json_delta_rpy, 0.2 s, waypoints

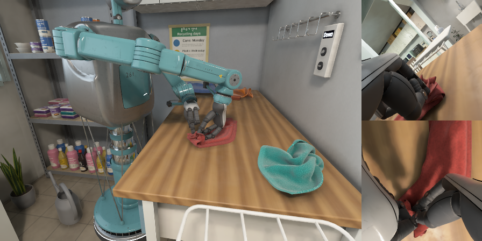R 499 -101 868, -54 -60 -59, 40 43 -81, 0, tips 14 37 125, 22 49 125, 4 50 125. L 466 -94 873, 32 -42 -85, -51 68 -53, 0, tips 21 -45 80, 17 -48 124, 6 -43 75. Base. Camera 707 -697 1163, -41 84 -36, 90 43 -2

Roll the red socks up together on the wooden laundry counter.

{"right": {"thumb": {"thumb_x": 6.4, "thumb_y": 39.6, "thumb_z": -20.5}, "index": {"index_x": -3.8, "index_y": -23.6, "index_z": -13.0}, "middle": {"middle_x": 1.1, "middle_y": -11.5, "middle_z": -6.5}}, "left": {"position": {"x": 0.9, "y": 0.5, "z": -4.0}, "thumb": {"thumb_x": -0.1, "thumb_y": 0.1, "thumb_z": -0.1}, "index": {"index_x": -0.1, "index_y": 0.2, "index_z": -0.1}, "middle": {"middle_x": 0.0, "middle_y": 0.0, "middle_z": -0.1}}, "base": {"forward": 0.1, "left": 0.0, "turn_left": 0.0}}
